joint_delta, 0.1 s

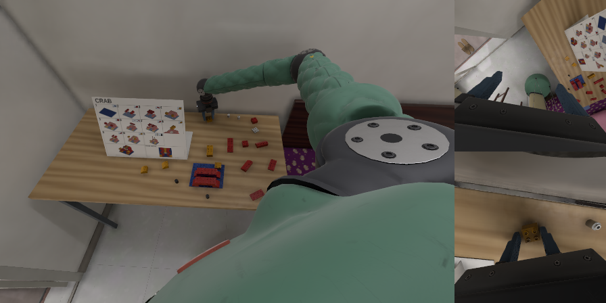R joints 65 51 -94 75 80 -63 48, 822 -479 745, 0 0 -100, -36 -93 0, 40. L joints 109 57 -95 107 103 -98 50, 734 323 1315, 0 0 -100, 0 -100 0, 110. Torso joints 803. Head -39 54. Camera 121 -46 1551, 44 -37 -82, -63 -78 1

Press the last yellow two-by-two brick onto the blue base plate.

R495498500496498505499500 L500501500501500500500500 E500500
